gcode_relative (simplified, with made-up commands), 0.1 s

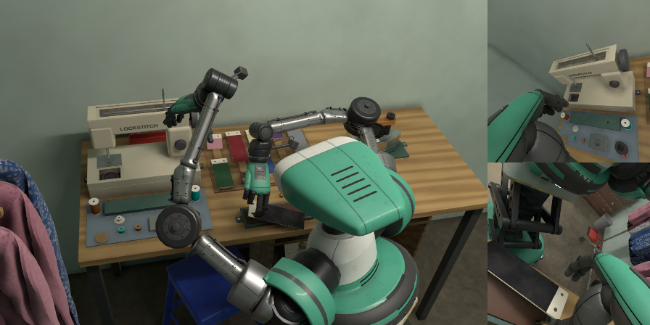R 412 -93 878, 17 4 -99, -71 69 -10, 67, tips 15 6 125, 24 88 126, 6 88 125, -10 40 66, -22 39 60. L 549 26 1156, 0 0 -100, -100 0 0, 96, tips 15 12 123, 21 -106 124, 4 -106 125, -13 -107 122, -28 -104 102. Base. Camera -183 771 1986, 45 -59 -67, -78 -63 4

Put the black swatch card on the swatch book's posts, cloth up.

T1 G91 G1 X-3.7 Y-2.2 Z-1.9 A-0.1 B-2.3 C-1.4 S67.2
